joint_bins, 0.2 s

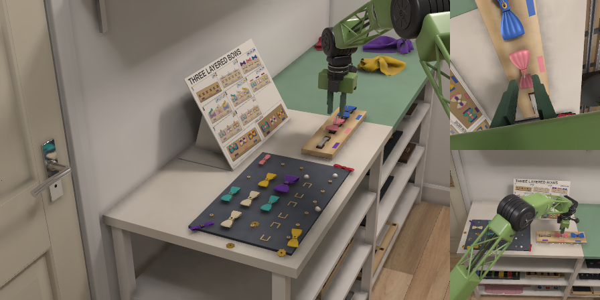R joints 20 51 69 0 59 45, 990 -333 76, 0 0 -100, -90 -43 0, 27. Torso joints 532. Base. Camera -326 1056 910, 72 -52 -45, -60 -80 -3

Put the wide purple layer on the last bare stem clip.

122 119 144 128 120 134 67 128 128 128 128
